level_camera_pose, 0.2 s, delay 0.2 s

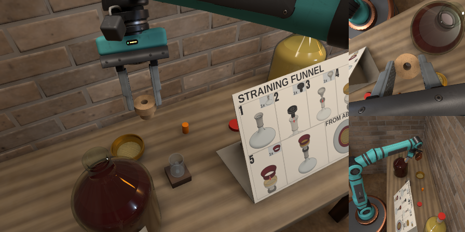R -75 284 333, 7 93 -36, -98 0 -19, 39. Camera 619, -5 70 71, 100 7 0
R481571333507593464402500481039

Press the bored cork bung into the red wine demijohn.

R464560315506593463401500483000
